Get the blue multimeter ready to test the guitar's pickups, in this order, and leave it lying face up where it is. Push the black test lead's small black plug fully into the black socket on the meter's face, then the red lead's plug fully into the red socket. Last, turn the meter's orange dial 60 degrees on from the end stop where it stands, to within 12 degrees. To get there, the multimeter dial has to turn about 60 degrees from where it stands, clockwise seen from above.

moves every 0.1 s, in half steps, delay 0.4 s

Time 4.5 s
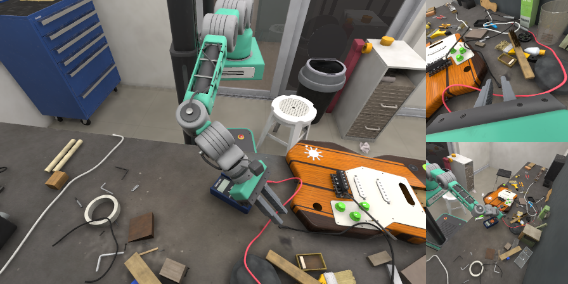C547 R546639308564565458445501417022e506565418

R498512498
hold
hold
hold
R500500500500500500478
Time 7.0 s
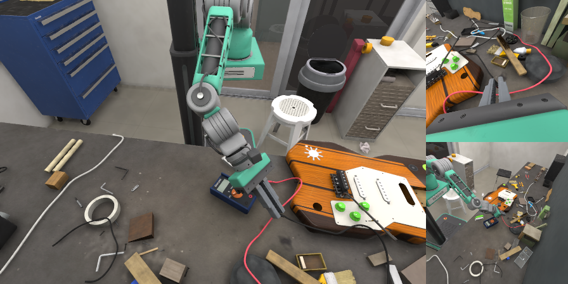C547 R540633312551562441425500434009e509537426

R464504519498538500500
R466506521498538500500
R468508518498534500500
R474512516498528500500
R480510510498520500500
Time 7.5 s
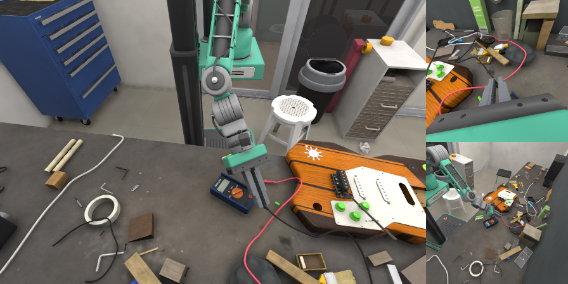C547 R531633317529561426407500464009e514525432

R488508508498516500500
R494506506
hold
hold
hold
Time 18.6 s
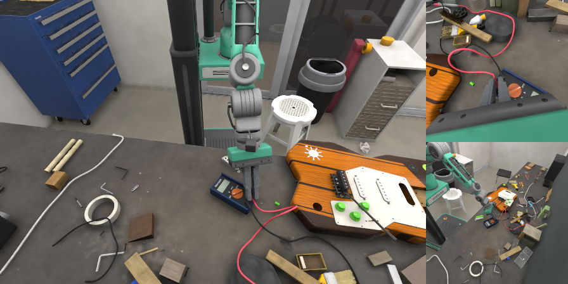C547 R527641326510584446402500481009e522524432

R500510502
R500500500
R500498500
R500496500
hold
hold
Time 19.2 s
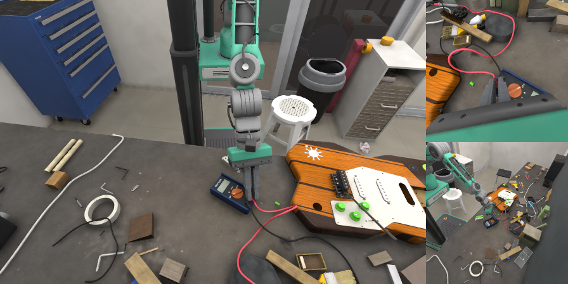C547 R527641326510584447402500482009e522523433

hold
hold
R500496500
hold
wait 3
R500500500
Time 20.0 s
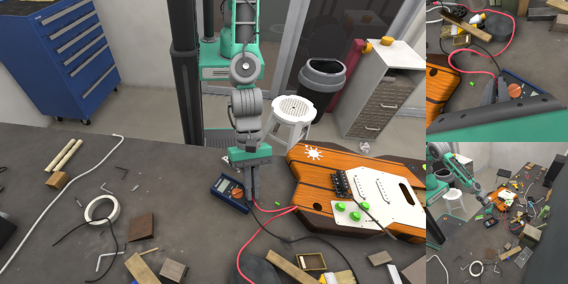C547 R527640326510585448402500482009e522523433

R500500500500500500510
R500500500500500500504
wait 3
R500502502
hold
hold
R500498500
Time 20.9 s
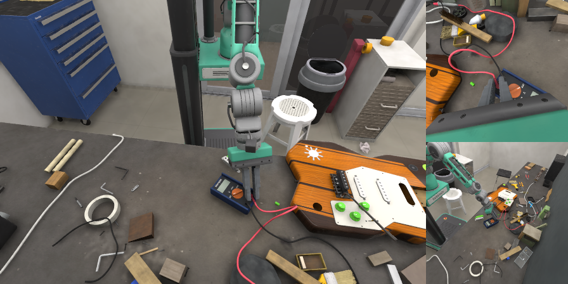C547 R527640326510585448402500482018e522523433

R500484500502494502500
R498468500502486506500
R494466504506466512500
R490476508512444518506
R484486508514430522500
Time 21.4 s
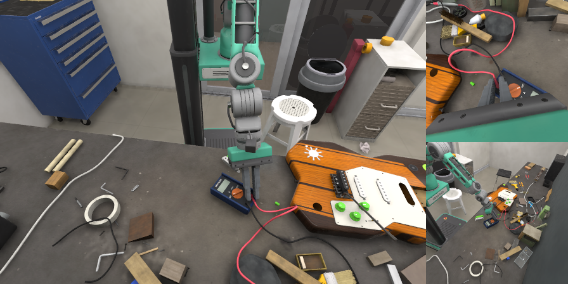C547 R528640326510585448402500481013e522523433

R484492508512424522500
R484496508512424522500
R484500508510422522500
R484502508510422522500
R486504510508424522500
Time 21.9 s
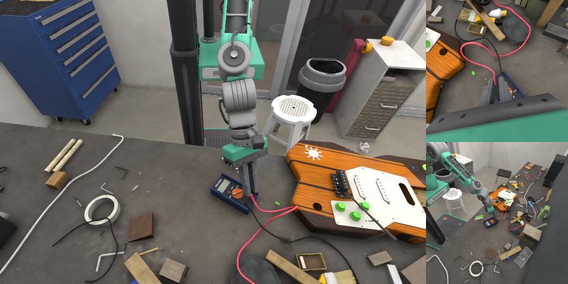C547 R525634327518591462422489438013e517524432

R486502508508424522500
R486506508506426520500
R488506506506430518500
R490508508506438516500
R490510506504446514500
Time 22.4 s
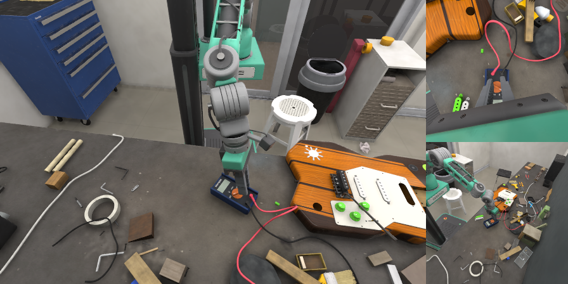C547 R521634329518597482479486403019e515533426

R490512504504454512500
R492518504502462510500
R496522502502472508500
R500522502500482504500
R500518500500490502500
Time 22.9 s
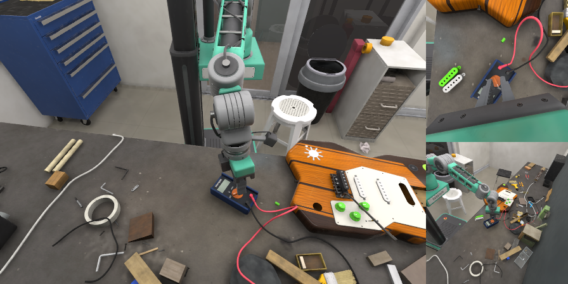C547 R518636331511599494532491406019e516540423

R500512500
hold
hold
hold
R500502500500500500493
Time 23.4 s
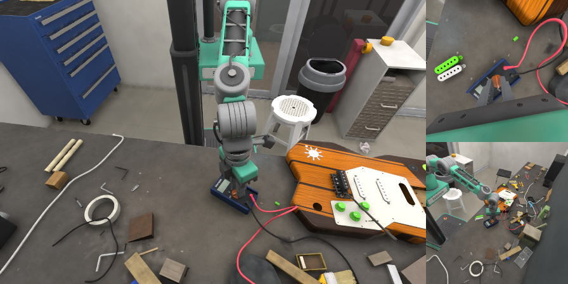C547 R518641331508600496546493412019e517543421

R498504500500500500481
R498504500
hold
hold
hold
hold
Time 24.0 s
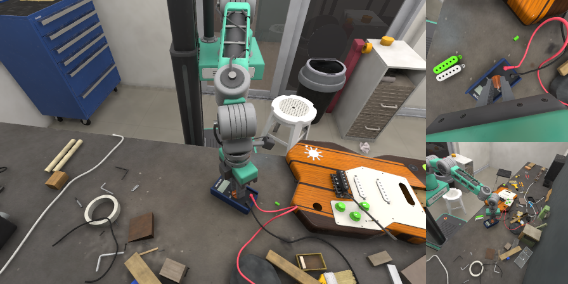C547 R517642331508600496546493412018e517543421

hold
R500506502
R500512502500502502500
R500512502500508502500
R500514502500516502500
R500514502500526502500
R500514502500534500500
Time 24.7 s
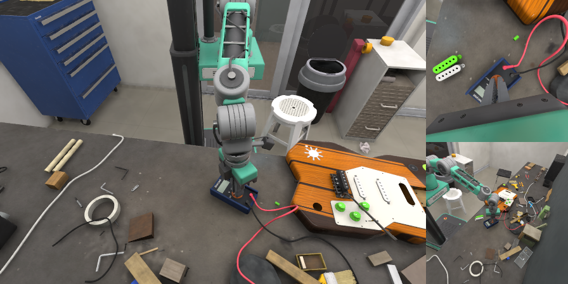C547 R517642331508600496546493412007e517544421

R500514502500538500500
R502514502502540500500
R502514502502540500500
R502514502502540500500
R502514502500540500500
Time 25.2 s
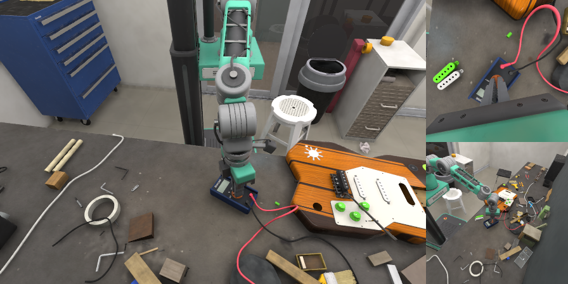C547 R517642331507600494525492404007e518542422

R502514502500540500500
R502512504502540500500
R502512504502538500500
R502512504502538500500
R500512504500540500500
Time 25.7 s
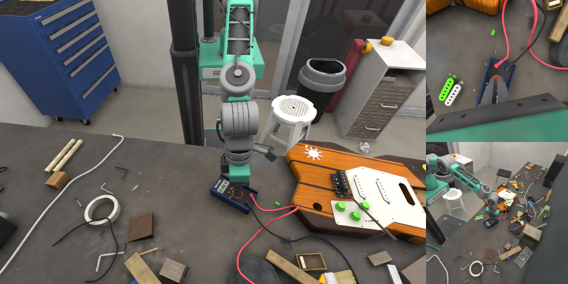C547 R517642331505600492491493401007e519540422

R500512502500540500500
R500512502502538500500
R502512502502532500500
R502512502502524500500
R502506502500514502500
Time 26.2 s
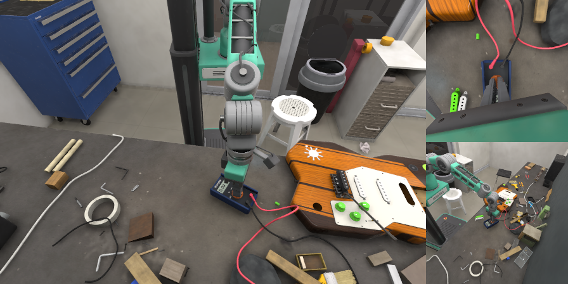C547 R517642331502600491459493409007e520539423

R502502502
hold
R500500502
hold
hold
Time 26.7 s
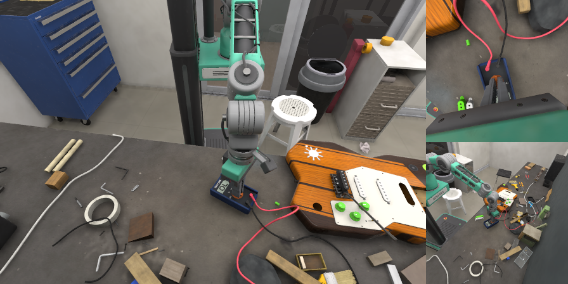C547 R517642331501600491444493418007e521539423

hold
hold
R500502500
hold
hold
R500502500500500500510
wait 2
R500502500
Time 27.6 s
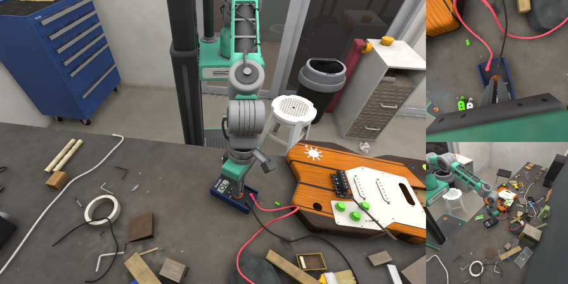C547 R517642331501600491444493418007e521539423

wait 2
R500490500
R500474500
R500452508500500500534
R500430520
R502418532
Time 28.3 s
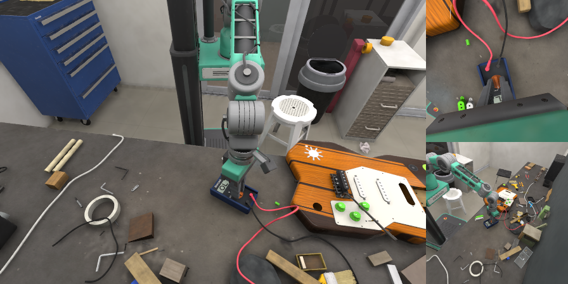C547 R517642331501600491444493418017e521538423

R501422542
R501438540
R502458532
R500476518
R500490508
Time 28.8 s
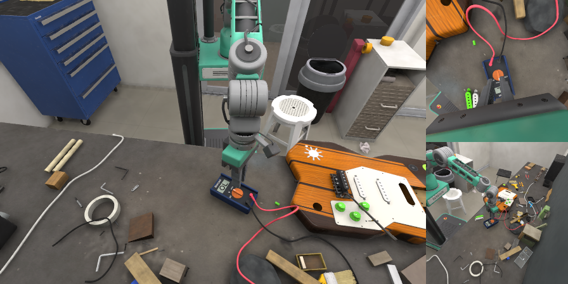C547 R518627335501600490444493418022e521526430

hold
hold
hold
hold
hold
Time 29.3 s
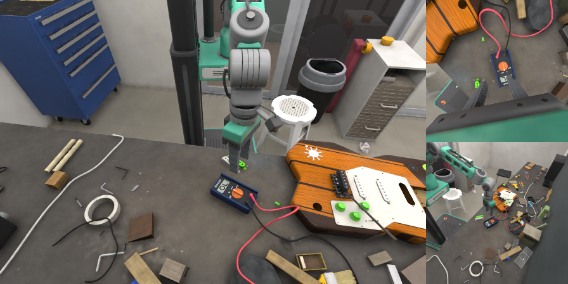C547 R518619341501600491444493418051e521520435

hold
hold
hold
hold
hold
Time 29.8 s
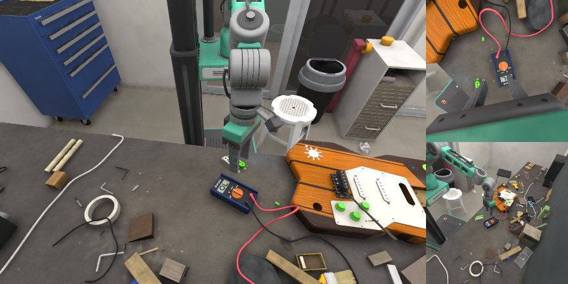C547 R518619341501600491444493418051e521520434

hold
hold
hold
hold
hold
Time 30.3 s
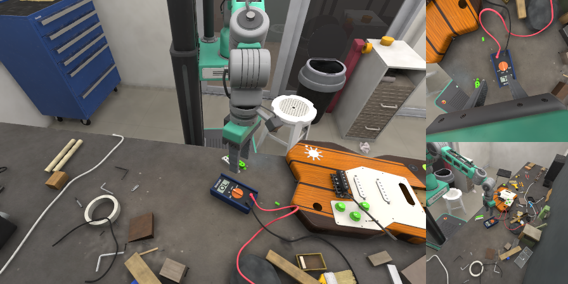C547 R518619341501600491444493418051e521520434

done
